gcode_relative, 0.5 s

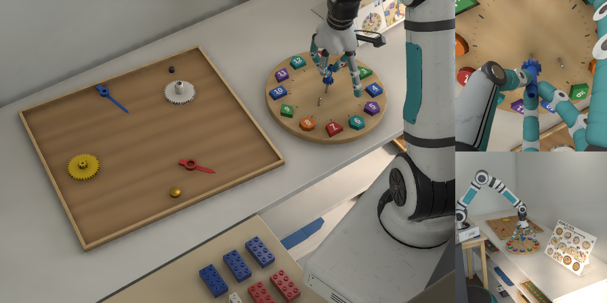R 453 -318 105, 1 0 -100, 53 85 1, 9, tips 0 -12 145, 92 -30 144, 7 11 144, -7 10 145, -96 -31 142. Base. Camera -101 772 1316, 38 -48 -79, -77 -64 2

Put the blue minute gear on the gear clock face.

G91 G1 X-0.3 Y0.1 Z-12.5 A0.0 B0.0 C0.0 S0.0
